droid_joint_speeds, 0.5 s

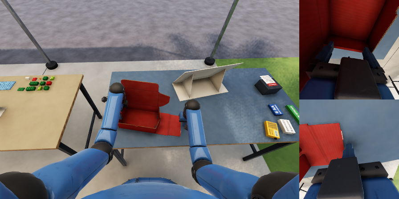R joints 2 10 86 0 -96 3, 498 -233 805, 1 -1 -100, -9 -100 1, 0. L joints -5 21 82 -3 -103 -94, 561 182 872, 1 6 -100, -99 14 0, 94. Torso joints 717. Base. Head 0 54. Camera 99 -1 1634, 59 0 -81, 0 -100 0

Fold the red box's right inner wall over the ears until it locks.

[-0.03, -0.03, -0.04, 0.00, 0.08, 0.06, 1.00, 0.00, 0.00, 0.00, 0.00, 0.00, 0.00, 0.00, 0.000, 0.000, 0.000, 0.000, 0.00, 0.00]
